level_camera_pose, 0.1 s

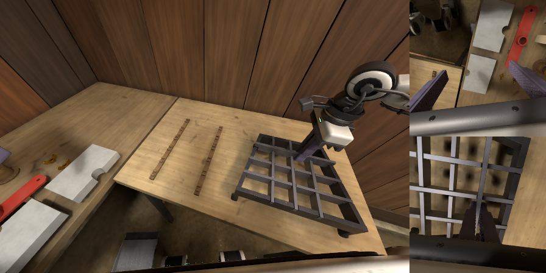R 314 390 263, -2 100 1, 32 0 95, 8. L -405 188 124, 0 100 0, -100 0 -7, 128. Base. Head -4 48. Camera 465, 0 74 67, 100 0 0
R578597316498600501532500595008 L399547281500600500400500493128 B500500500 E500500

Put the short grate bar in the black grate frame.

R579598316498600501532500595000
